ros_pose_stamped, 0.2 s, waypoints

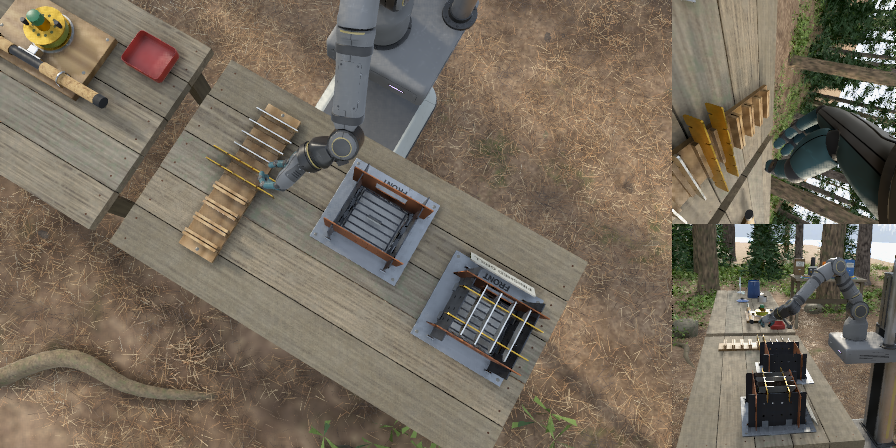R 545 -27 954, 1 -77 -64, 100 1 1, 16, tips 12 25 105, 17 53 105, 4 53 105. Base. Camera 695 234 1919, -12 -7 -99, -50 86 0
pose: {position: {x: 0.5447, y: -0.0269, z: 0.9535}, orientation: {x: 0.638, y: 0.644, z: -0.296, w: 0.302}}
gripper: {position: 0.0158}
thumb: {thumb_x: 0.0125, thumb_y: 0.0250, thumb_z: 0.1048}
index: {index_x: 0.0174, index_y: 0.0535, index_z: 0.1054}
middle: {middle_x: 0.0037, middle_y: 0.0534, middle_z: 0.1052}
base: {forward: 0.0000, left: 0.0000, turn_left: 0.000}

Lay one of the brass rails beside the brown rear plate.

pose: {position: {x: 0.5678, y: -0.0823, z: 0.9133}, orientation: {x: 0.639, y: 0.641, z: -0.301, w: 0.300}}
gripper: {position: 0.0159}
thumb: {thumb_x: 0.0124, thumb_y: 0.0251, thumb_z: 0.1048}
index: {index_x: 0.0173, index_y: 0.0542, index_z: 0.1054}
middle: {middle_x: 0.0036, middle_y: 0.0535, middle_z: 0.1052}
base: {forward: 0.0001, left: 0.0001, turn_left: 0.000}
